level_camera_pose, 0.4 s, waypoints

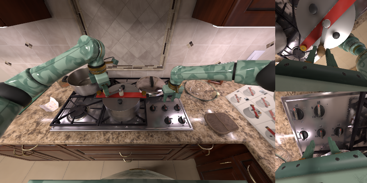R 206 472 393, -1 100 0, -99 -1 -14, 44. L -165 334 340, 0 100 0, 51 0 -86, 31. Base. Head 0 45. Camera 596, 0 71 71, 100 0 0
R551618348499600500401499486044 L459584335500600500551500414031 B500500500 E500500

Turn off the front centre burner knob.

R552596341499600500420500440044 L461584331500600500569500428031
